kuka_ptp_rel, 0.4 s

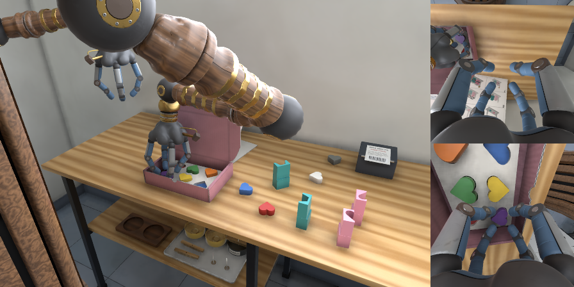R joints 31 54 -101 109 63 -92 -57, 461 22 847, -18 3 -98, -72 67 16, 47, tips 0 -33 179, 33 0 179, 0 33 179, -33 0 179. L joints 61 78 -89 131 82 -98 26, 513 234 1083, -1 0 -100, -72 69 0, 53, tips 0 36 179, 36 0 179, 0 -36 178, -37 0 179. Torso joints 428. Base. Camera -242 -589 1425, 76 44 -47, 48 -87 -4

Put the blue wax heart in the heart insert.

R: PTP_REL {A1 5.86, A2 2.39, A3 -0.13, A4 6.74, A5 1.01, A6 -2.31, A7 3.49}
R: GRIP(55.5)
R: SET_thumb({thumb_x 0.0, thumb_y -3.4, thumb_z 0.0})
R: SET_index({index_x 4.9, index_y 0.0, index_z 0.0})
R: SET_middle({middle_x 0.0, middle_y 4.9, middle_z 0.0})
R: SET_ring({ring_x -3.4, ring_y -0.1, ring_z -1.0})
L: PTP_REL {A1 -0.08, A2 0.02, A3 0.01, A4 0.03, A5 0.01, A6 -0.03, A7 0.10}
L: GRIP(53.6)
